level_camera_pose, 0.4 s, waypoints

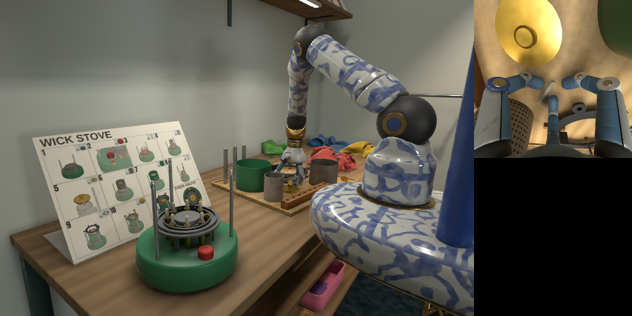R 220 384 1084, -1 100 0, -43 0 90, 30, tips 0 -23 133, 20 12 133, -19 12 133. Base. Camera 394, 0 25 97, 100 -1 0
R555596521499600500457500590030t500500500i500500500m500500500 B500500500

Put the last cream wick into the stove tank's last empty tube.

R555596521499600500457499590030
